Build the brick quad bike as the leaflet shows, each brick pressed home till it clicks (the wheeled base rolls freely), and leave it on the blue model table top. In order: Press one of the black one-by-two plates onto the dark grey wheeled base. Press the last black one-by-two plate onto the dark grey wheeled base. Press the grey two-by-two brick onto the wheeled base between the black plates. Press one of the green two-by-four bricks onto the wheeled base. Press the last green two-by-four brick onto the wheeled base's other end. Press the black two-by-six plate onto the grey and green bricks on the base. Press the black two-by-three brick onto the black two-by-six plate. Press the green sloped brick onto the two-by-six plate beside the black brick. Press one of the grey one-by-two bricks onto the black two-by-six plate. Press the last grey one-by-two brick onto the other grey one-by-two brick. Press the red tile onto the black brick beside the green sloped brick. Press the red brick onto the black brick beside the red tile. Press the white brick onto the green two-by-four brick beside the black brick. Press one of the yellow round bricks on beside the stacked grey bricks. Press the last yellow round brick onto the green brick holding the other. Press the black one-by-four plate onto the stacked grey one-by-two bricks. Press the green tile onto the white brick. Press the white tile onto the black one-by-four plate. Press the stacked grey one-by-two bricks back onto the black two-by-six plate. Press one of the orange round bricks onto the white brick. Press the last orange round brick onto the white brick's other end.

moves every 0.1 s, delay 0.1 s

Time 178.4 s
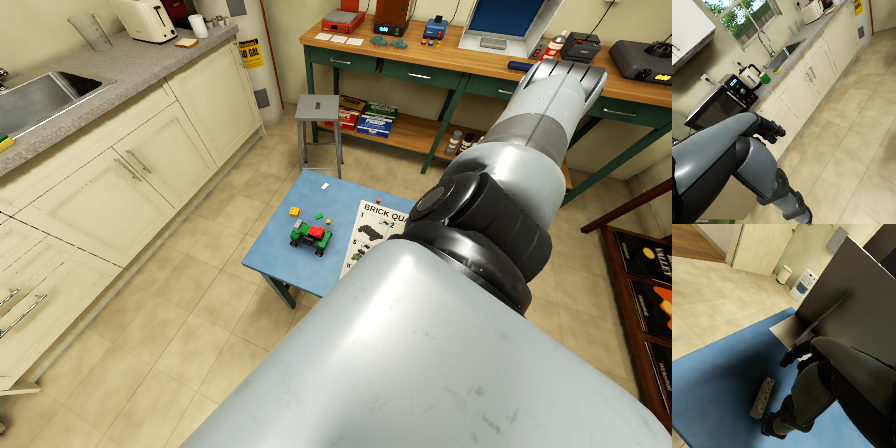C557 R605658353500600500482500402051t516500624i528591625m506544574r487540566e577542333 L347573214500600500572500431096t517513622i529394623m506393625r482393621e412584151 E454558

R499513500
R499507500500500500500
R500504499
hold
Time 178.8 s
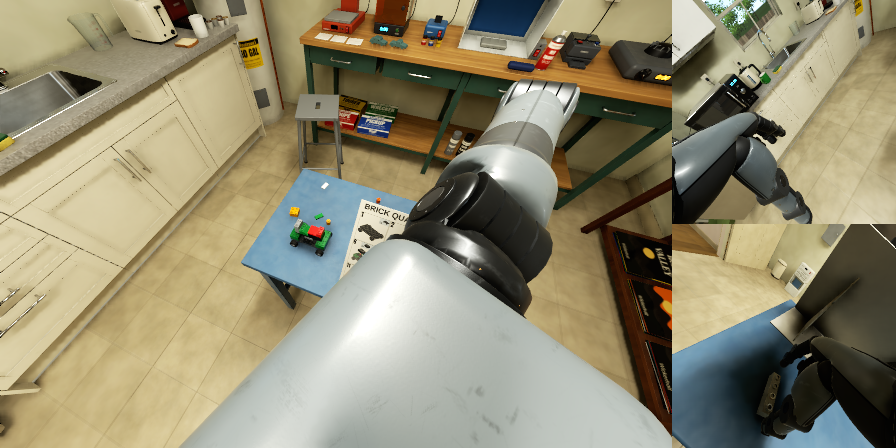C557 R605664353500600500477500403051t516500624i528591625m506544574r487540566e575548335 L347573214500600500572500431096t517513622i529394623m506393625r482393621e412584151 E454558

R500501500
hold
hold
hold
R500506499
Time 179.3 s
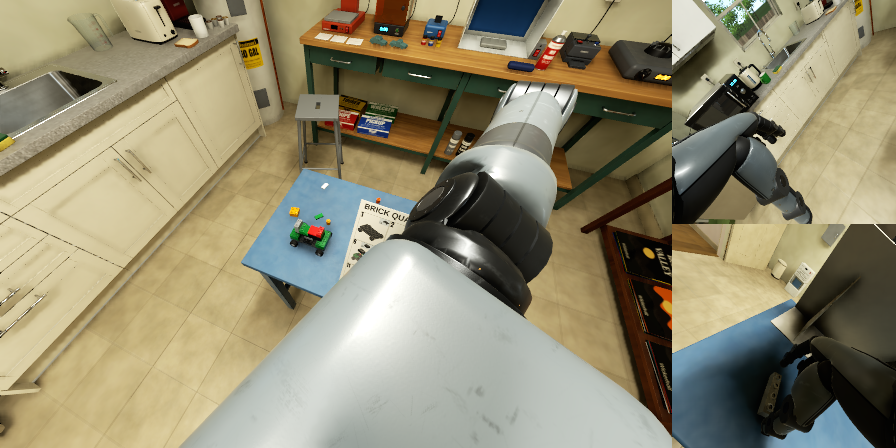C557 R605665353500600500477500403051t516500624i528591625m506544574r487540566e575549335 L347573214500600500572500431096t517513622i529394623m506393625r482393621e412584151 E454558

R499512498
R499513498
R500510500501500499500
R500507500
